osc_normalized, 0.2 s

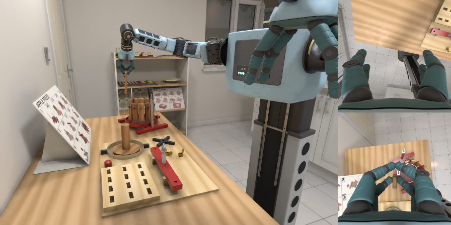R 344 -671 1110, -9 -49 -87, -96 29 -7, 0, tips 19 -5 130, 19 8 130, -19 11 131, -19 -11 131. L 409 290 1167, 0 0 -100, 0 -100 0, 112, tips 19 66 131, 19 -66 131, -19 -66 131, -19 66 131. Base. Camera 744 470 1212, -49 -82 -28, -86 51 0

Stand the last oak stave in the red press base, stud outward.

[-0.006, -0.022, -0.340, 0.005, 0.052, -0.078, 0.99, 0.000, 0.000, 0.000, 0.000, 0.000, 0.000, 0.000, 0.000, 0.000, 0.000, 0.000, 0.000, 0.000, 0.000, 0.000, 0.000, 0.000, 0.000, -1.00, 0.000, 0.000, 0.000, 0.000, 0.000, 0.000, 0.000, 0.000, 0.000, 0.000, 0.000, 0.000, 0.000, 0.000, 0.000]
